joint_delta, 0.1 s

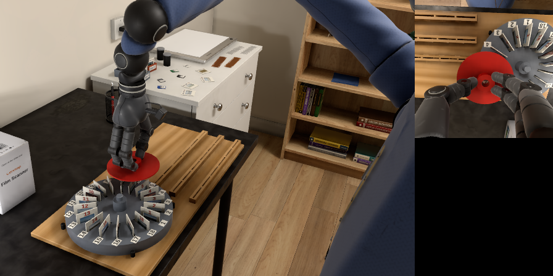R joints 121 11 -112 105 -68 25 84, 682 83 117, 0 -1 -100, -15 99 -1, 27, tips 0 -24 175, 15 25 177, -15 26 178. Torso joints 460. Camera 64 755 700, 45 -74 -50, -83 -55 7

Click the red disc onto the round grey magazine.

R495460521492503503540485t500525490i500479493m500478492
